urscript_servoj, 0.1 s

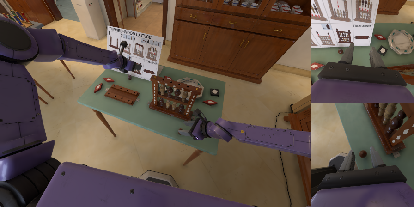R joints 96 56 52 126 52 26 11, 411 -80 78, 25 59 -77, 92 -40 0, 47. L joints 128 26 15 89 72 -4 66, 694 249 200, 70 -28 -66, -38 -92 -1, 48. Torso joints 752. Base. Camera 120 13 696, 55 11 -83, 20 -98 0
servoj([1.6707, 0.9752, 0.9004, 2.2047, 0.9056, 0.4463, 0.1952]) # right
rq_move(127) # right
servoj([2.2408, 0.4594, 0.2568, 1.5536, 1.2609, -0.0714, 1.1603]) # left
rq_move(126) # left
set_torso([0.752])
set_base([0.000, 0.000, 0.0000])

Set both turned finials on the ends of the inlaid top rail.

servoj([1.6655, 0.9698, 0.9013, 2.1977, 0.9036, 0.4430, 0.1980]) # right
servoj([2.0119, 0.6790, 0.5831, 1.4790, 0.9113, 0.3198, 1.1702]) # left
